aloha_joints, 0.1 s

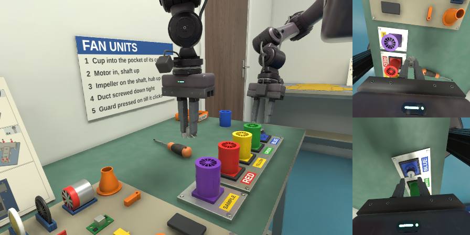R joints 64 54 -98 131 -58 -28 75, 285 -95 82, 5 28 -96, -99 17 0, 34. L joints 102 62 -120 125 -70 -6 60, 362 248 136, 0 -1 -100, 100 0 0, 14. Torso joints 796. Base. Camera 115 636 281, 57 -78 -25, -81 -58 -4
[1.775, 1.077, -2.101, 2.173, -1.223, -0.111, 1.049, 0.12, 1.112, 0.950, -1.710, 2.286, -1.019, -0.481, 1.304, 0.30, 0.796, 0.000, 0.000, 0.000]

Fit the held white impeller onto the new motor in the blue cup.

[1.753, 0.906, -2.086, 2.212, -1.200, -0.124, 1.252, 0.06, 1.263, 0.877, -1.669, 2.317, -1.245, -0.347, 1.420, 0.30, 0.798, 0.000, 0.000, 0.000]
